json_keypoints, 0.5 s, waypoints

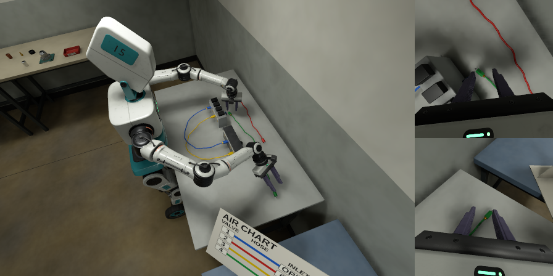R 617 -529 65, 31 -57 -76, -89 -45 -2, 48. L 619 83 64, 9 19 -98, 88 -47 0, 48. Base. Camera 221 -841 1102, 12 58 -81, 94 -32 -9
{"right": {"points": [580.1, -460.5, 156.1, 647.4, -513.6, 65.6, 587.0, -544.3, 64.1]}, "left": {"points": [607.6, 60.4, 180.9, 649.1, 66.9, 63.4, 588.8, 98.8, 63.6]}, "base": [0.0, 0.0, 0.000]}

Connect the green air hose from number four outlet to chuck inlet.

{"right": {"points": [605.3, -460.2, 160.2, 649.1, -529.8, 66.6, 582.0, -539.0, 66.4]}, "left": {"points": [612.3, 65.1, 183.1, 649.8, 85.8, 65.9, 582.5, 96.5, 66.1]}, "base": [-0.4, 0.0, 0.000]}
